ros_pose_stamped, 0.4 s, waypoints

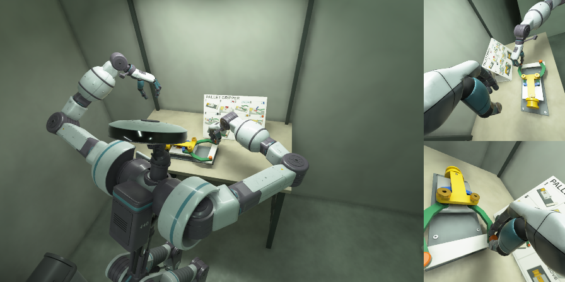R 680 150 76, 0 2 -100, 34 94 2, 11, tips 20 39 153, 34 69 154, 9 71 154. L 529 498 384, 0 0 -100, -81 59 0, 36, tips 22 -29 153, 34 -86 155, 9 -87 155. Base. Camera -208 -526 1075, 58 46 -67, 58 -81 -6
right_pose: {position: {x: 0.6796, y: 0.1500, z: 0.0755}, orientation: {x: 0.173, y: 0.985, z: 0.009, w: 0.001}}
right_gripper: {position: 0.0106}
right_thumb: {thumb_x: 0.0202, thumb_y: 0.0386, thumb_z: 0.1531}
right_index: {index_x: 0.0340, index_y: 0.0685, index_z: 0.1543}
right_middle: {middle_x: 0.0087, middle_y: 0.0707, middle_z: 0.1537}
left_pose: {position: {x: 0.5290, y: 0.4983, z: 0.3835}, orientation: {x: -0.453, y: 0.891, z: 0.000, w: 0.002}}
left_gripper: {position: 0.0363}
left_thumb: {thumb_x: 0.0218, thumb_y: -0.0295, thumb_z: 0.1532}
left_index: {index_x: 0.0339, index_y: -0.0858, index_z: 0.1551}
left_middle: {middle_x: 0.0091, middle_y: -0.0865, middle_z: 0.1546}
base: {forward: 0.0000, left: 0.0000, turn_left: 0.000}

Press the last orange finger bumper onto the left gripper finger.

right_pose: {position: {x: 0.6795, y: 0.1483, z: 0.0703}, orientation: {x: 0.173, y: 0.985, z: 0.002, w: -0.001}}
right_gripper: {position: 0.0006}
right_thumb: {thumb_x: 0.0241, thumb_y: 0.0619, thumb_z: 0.1460}
right_index: {index_x: 0.0319, index_y: 0.0587, index_z: 0.1504}
right_middle: {middle_x: 0.0077, middle_y: 0.0610, middle_z: 0.1498}
left_pose: {position: {x: 0.5314, y: 0.4990, z: 0.3825}, orientation: {x: -0.453, y: 0.891, z: 0.000, w: 0.001}}
left_thumb: {thumb_x: 0.0221, thumb_y: -0.0289, thumb_z: 0.1533}
left_index: {index_x: 0.0340, index_y: -0.0857, index_z: 0.1551}
left_middle: {middle_x: 0.0093, middle_y: -0.0868, middle_z: 0.1541}
base: {forward: -0.0001, left: 0.0000, turn_left: 0.000}
